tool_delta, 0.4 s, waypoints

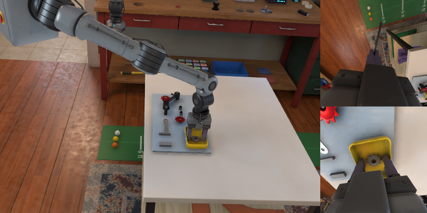R 224 958 1098, 0 100 0, 100 0 2, 54. L -197 855 1793, 0 100 0, 91 0 -41, 3. Base. Camera 984, 4 59 81, 100 -7 0

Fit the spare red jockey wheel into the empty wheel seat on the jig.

R500500492500500500499 L500500500500500500497 B500500500
